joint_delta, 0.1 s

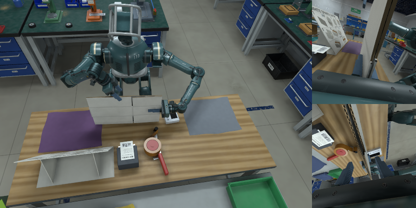R joints 99 24 -56 80 107 -102 -23, 470 -45 313, 0 48 -87, -100 0 1, 60. L joints 74 61 -86 95 -3 56 -100, 467 132 153, 0 -100 -1, -100 0 1, 9. Torso joints 276. Base. Camera 1208 51 1167, -61 10 -79, 9 99 5

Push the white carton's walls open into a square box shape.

R488539524511516492483500 L498499501500503500498498 B500500500
